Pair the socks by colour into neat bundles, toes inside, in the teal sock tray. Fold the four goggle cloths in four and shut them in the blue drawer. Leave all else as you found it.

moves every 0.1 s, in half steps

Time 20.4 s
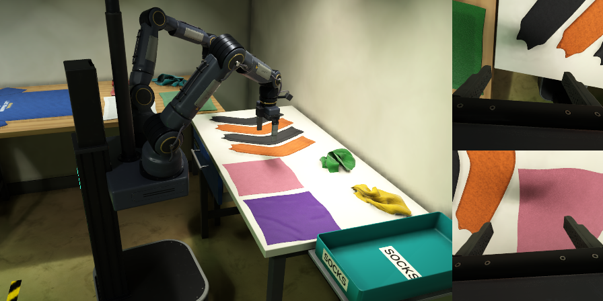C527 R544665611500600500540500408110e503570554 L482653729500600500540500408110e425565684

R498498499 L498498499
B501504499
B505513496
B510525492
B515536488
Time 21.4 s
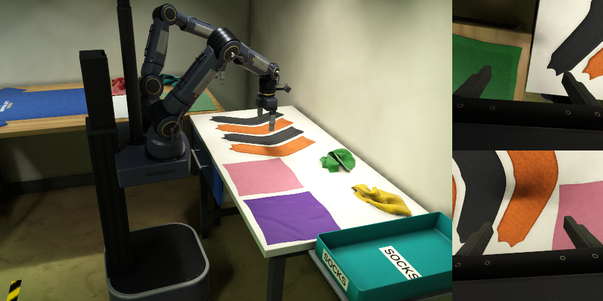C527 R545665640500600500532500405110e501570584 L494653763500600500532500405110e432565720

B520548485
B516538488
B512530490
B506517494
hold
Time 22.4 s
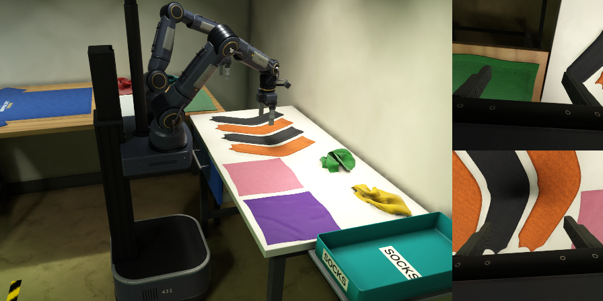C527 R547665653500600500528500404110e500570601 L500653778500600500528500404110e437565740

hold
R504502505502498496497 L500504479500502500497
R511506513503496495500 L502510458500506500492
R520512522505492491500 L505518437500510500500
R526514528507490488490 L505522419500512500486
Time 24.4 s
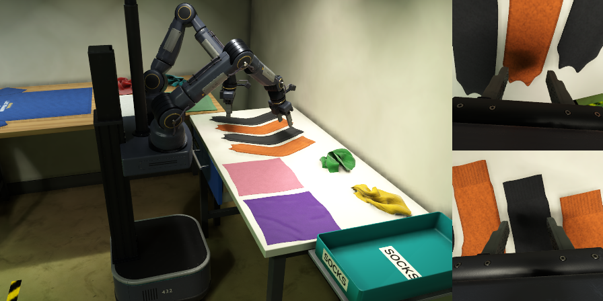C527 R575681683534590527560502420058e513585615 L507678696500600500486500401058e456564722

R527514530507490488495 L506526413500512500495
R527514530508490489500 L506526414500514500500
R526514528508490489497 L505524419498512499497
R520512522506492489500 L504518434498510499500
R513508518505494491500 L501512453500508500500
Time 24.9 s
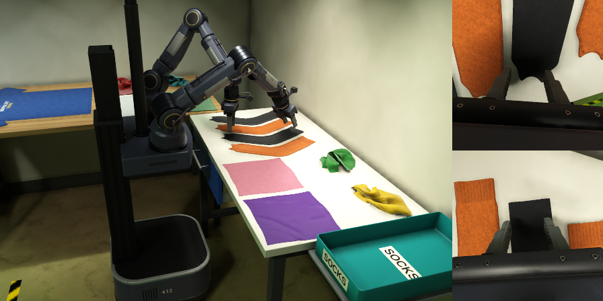C527 R582685690539585536567501425050e517591618 L509685675500600500475500403050e468568710

R506502510 L500506475
hold
hold
L497498501
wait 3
R497496501 L497498501
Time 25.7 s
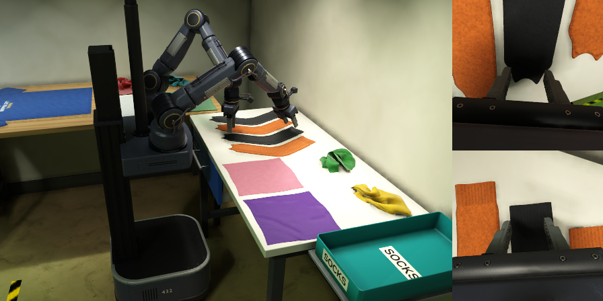C527 R582685691540584537567500426050e518592619 L509685673500600500475500403050e469569708

hold
hold
hold
R501504498 L501506498
R505510498 L504514497
R508518498 L506524497
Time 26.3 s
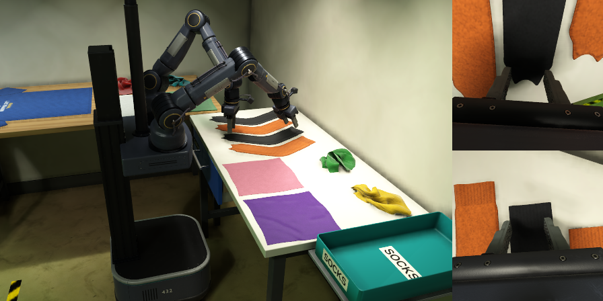C527 R583686691540584537567500426050e518593619 L509686673500600500475500403050e470570707

R508524498 L506530497
R505522496 L504526497
R501518498 L501520498
R498514499 L498514499
R497512501 L497512501
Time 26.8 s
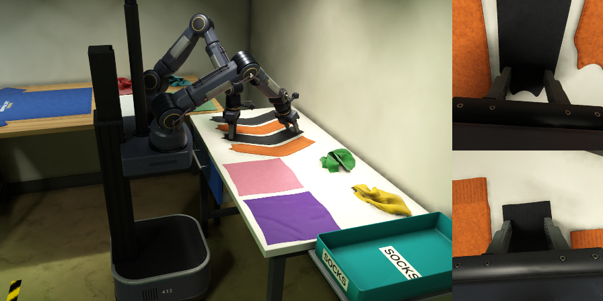C527 R584692691540584537567501426050e520597620 L511694673499600500475500403050e475573705

R498510499 L497508501
R497506501 L498506499
hold
L497502501
R498502499
hold
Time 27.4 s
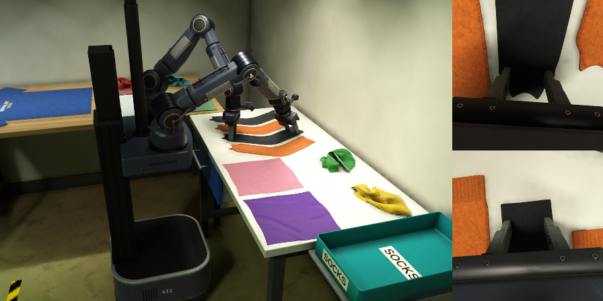C527 R584694691540584537567500426050e520597621 L511695673500600500475500403050e476574705

R498502499500498500490 L498502499500500500490
hold
hold
L497502501
hold
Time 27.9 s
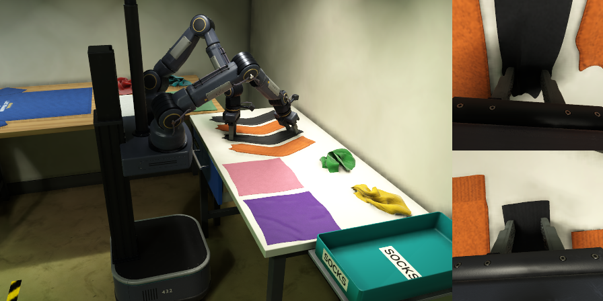C527 R584694691540584537568500426040e520598620 L511695672500600500475500403040e476574705

hold
R497502501499500502490 L497502501500500500490
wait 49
R497502501500500500490 L497502501500500500490
hold
hold
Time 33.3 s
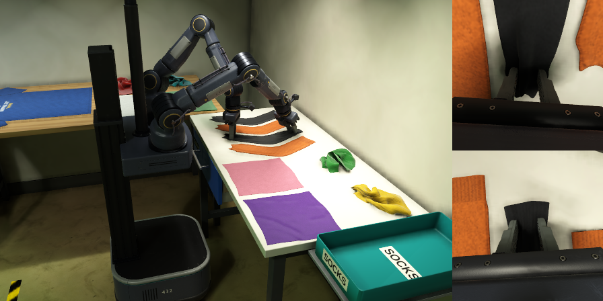C527 R584694691540584537568500426030e521598620 L511695673500600500475500403030e476574705

hold
hold
L497502501500500500497
hold
hold
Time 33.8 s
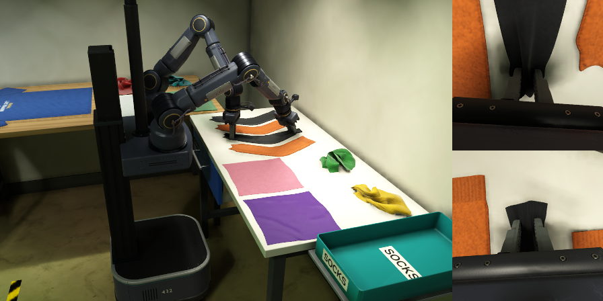C527 R584694691540584537568500426020e521598620 L511695673500600500475500403018e476574705

R496502498500500500490 L498502499502500501492
hold
L496502500500500500500
hold
R497502501498500499497 L497502501
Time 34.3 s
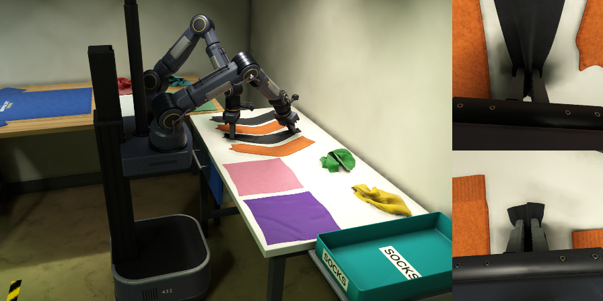C527 R584694691540584537568500426011e520598620 L511695673500600500475500403010e476574705

hold
R497502501500500500504
hold
R498502499499500502495 L497502501500500500495
L497502501500500500495
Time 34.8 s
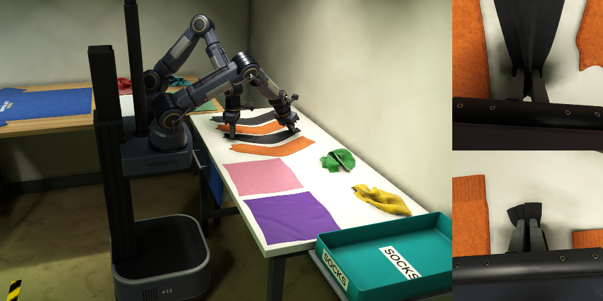C527 R584694691540584537568500426010e520598620 L511695673500600500475500403010e476574705

L497502501500500500495
hold
hold
hold
hold
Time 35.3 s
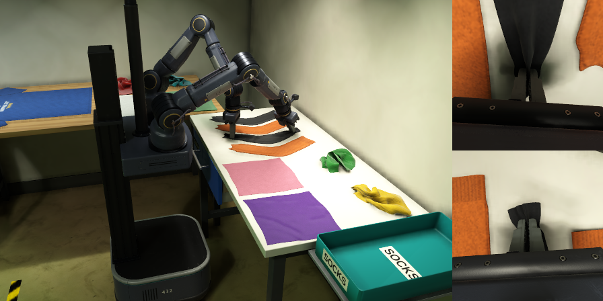C527 R584694691540584537568500426004e520598620 L511695673500600500475500403004e475574705

hold
hold
L498502499500500500490
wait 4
R499490497 L496492498
R497478496 L497478496
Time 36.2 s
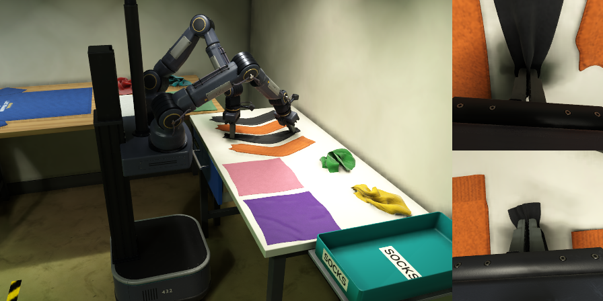C527 R584693691540584537568500426004e520597620 L511695673500600500475500403004e475574705

R498460495 L498462495
R500448496 L498450495
R500446496e494482478 L499448497
R498444499e493482480 L499446497
R497446501e492482485 L498448499
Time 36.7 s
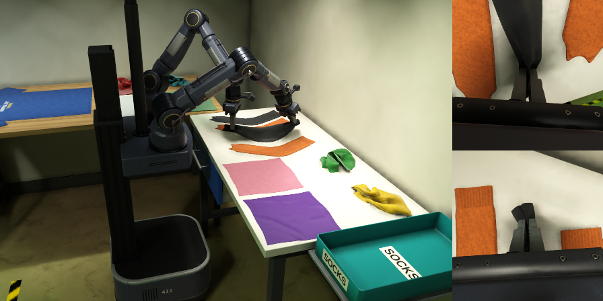C527 R585680689540584537568500426004e518592615 L511682671500600500475500403004e468568708

R499448502 L499448502
R499448502 L498448504
R497450505 L495450504
R497456505 L495458504
R497470505 L498470504
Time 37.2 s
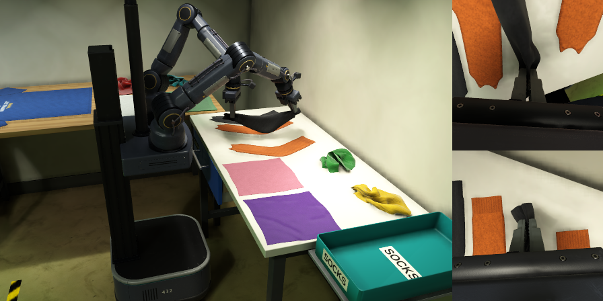C527 R584667690540584537568500426004e515587613 L511668672500600500475500403004e460563711

R498484504 L499484502
hold
R498498499
hold
hold
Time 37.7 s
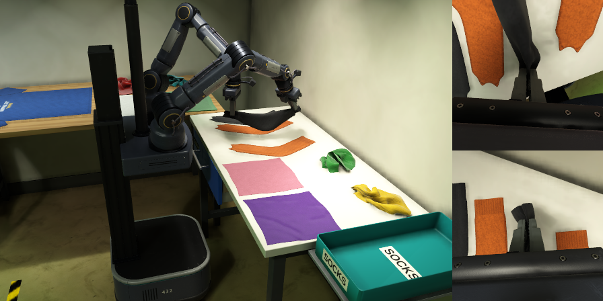C527 R584665691540584537568500426004e515586613 L511666673500600500475500403004e459563712

hold
hold
hold
hold
hold
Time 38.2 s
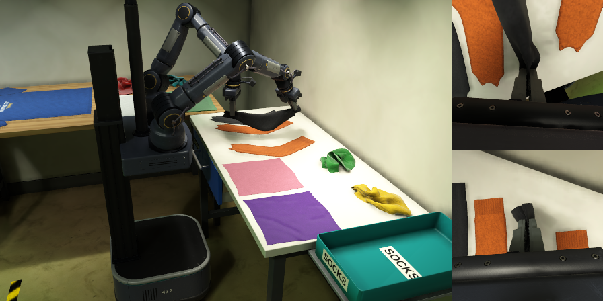C527 R584665691540584537568500426004e515586613 L511666673500600500475500403004e459563712

hold
hold
R492498514 L494498515
R486496534 L488498535
R483496552 L482496554
R480496566 L480496566
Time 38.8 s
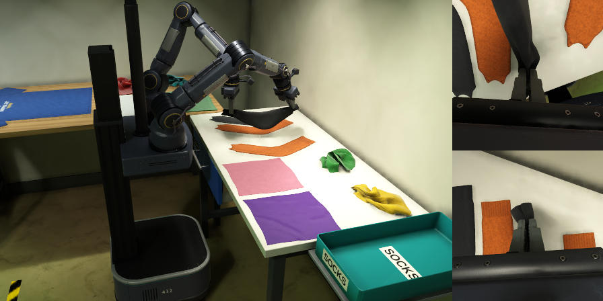C527 R583665696540584537568500426004e514587618 L509666678500600500475500403004e456562716

R477496572 L477496572
R476496573501500498500 L476496573502500501500
R477496572 L477498572
R478500570 L478500570
R480508562 L480508562
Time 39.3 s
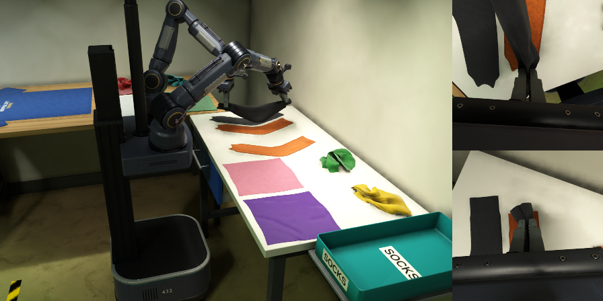C527 R576665717540584537568500426004e512591633 L503666699500600500475500403004e445560724

R484516550 L482518550
R485526540 L487526541
R487534536 L487532536
R487534536 L487534536
R489528533 L488530535
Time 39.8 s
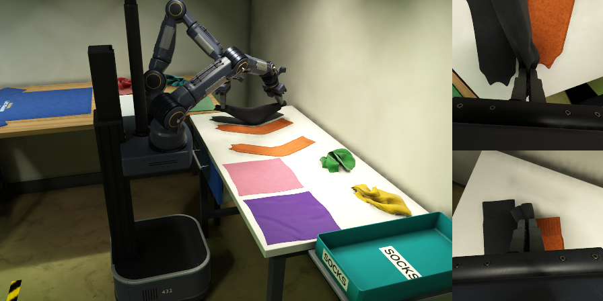C527 R573672730540584537568500426004e510599644 L499674712500600500475500403004e444561728

R489522533 L490526531
R488520530 L491520529
R489520528 L488520530
R489520528 L488520530
R490522527 L490522527
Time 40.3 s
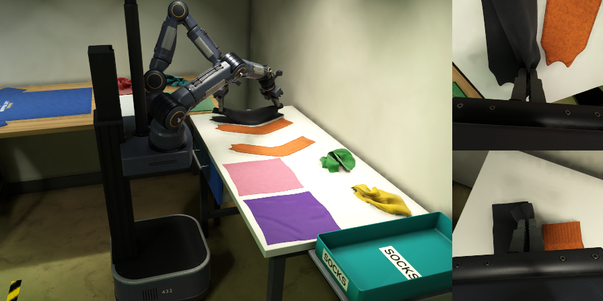C527 R570679739540584537568500426004e509606652 L497680721500600500475500403004e446563731

R490524527 L490524527
R491526525 L491526525
R492526523 L492526523
R492528519 L493528521
R493528517 L493528517
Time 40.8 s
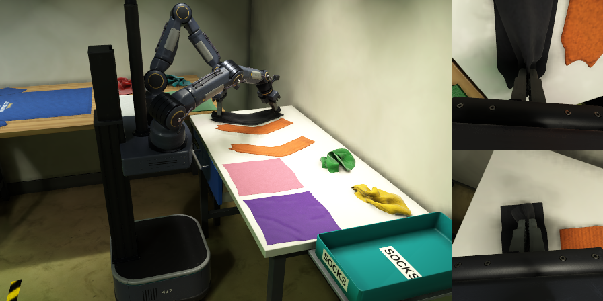C527 R568687746540584537568500426004e507615659 L495688728500600500475500403004e449566734

R493524512 L493524512
R495516509 L495516509
R498506504 L498506504
L498502499
hold
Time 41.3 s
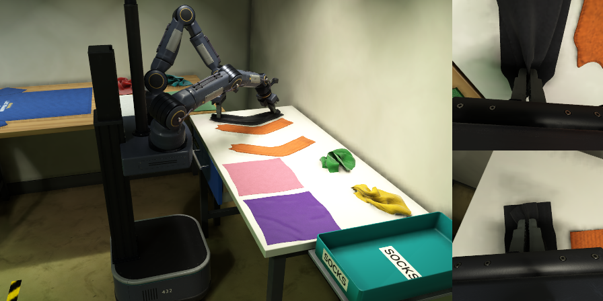C527 R567691749540584537568500426004e505620662 L494692730500600500475500403004e452567736

hold
L499498497
hold
R497498496
R498498495 L500498496
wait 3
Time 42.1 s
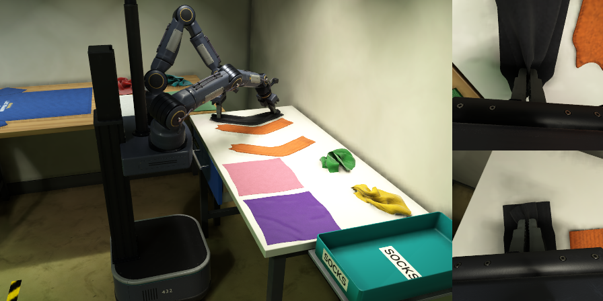C527 R567691748540584537568500426004e506619661 L494692730500600500475500403004e452567736

R498500499 L499502497
R499504497 L499504497
hold
hold
hold
R496498498500500500526 L498498499500500500526
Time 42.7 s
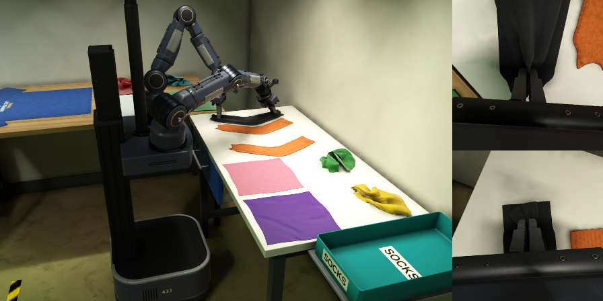C527 R568692748540584537568500426004e506620661 L494693730500600500475500403004e453568736

hold
hold
R499498497
hold
hold
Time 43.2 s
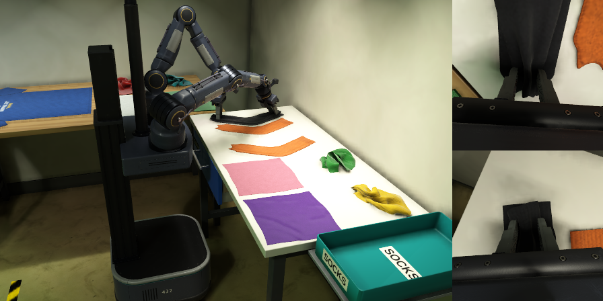C527 R567692748540584537568500426030e506620661 L494693730500600500475500403030e452568736

hold
hold
R499498497500500500525 L499500497500500500525
hold
hold
hold
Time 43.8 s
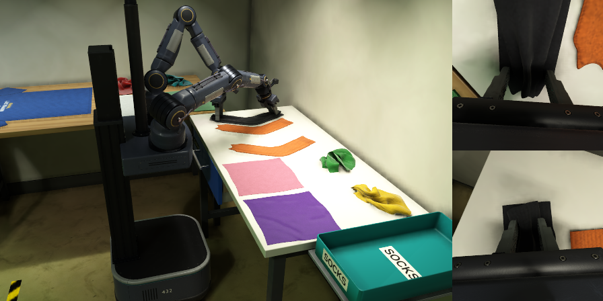C527 R568692748540584537568500426034e506620662 L494693730500600500475500403055e453568736

hold
hold
R496496498500500500515 L498496499500500500515
R497492496 L498492499
R499486497500500500521 L499486497501500498535
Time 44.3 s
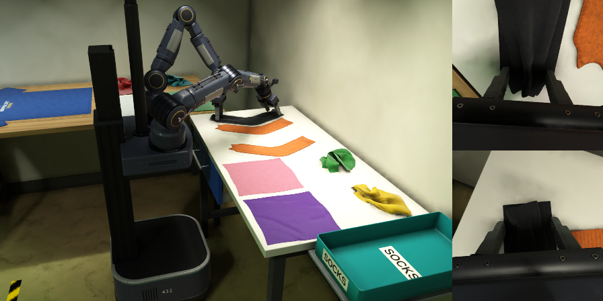C527 R567691748540584537568500426070e506620661 L494692730500600500475500403055e452568736

R499480497 L499482497
R498478499 L499480497500500500500
R498484499 L499486497
hold
hold
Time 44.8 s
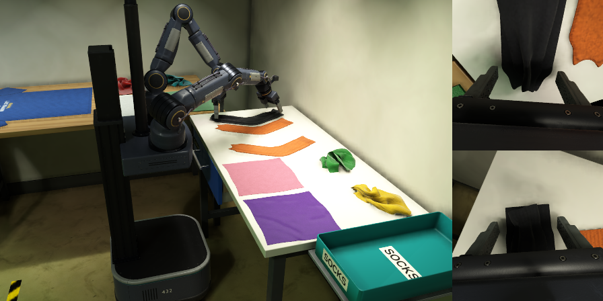C527 R567688748540584536568500426090e505618661 L494689730500600500475500403090e449566735

hold
R497498496502500501460 L498498499500500500460
R497498496502500501460 L498498499500500500460
R499498497501500498460 L499498497500500500460
R499500497501500498460
R497498496500500500460 L499498497500500500460
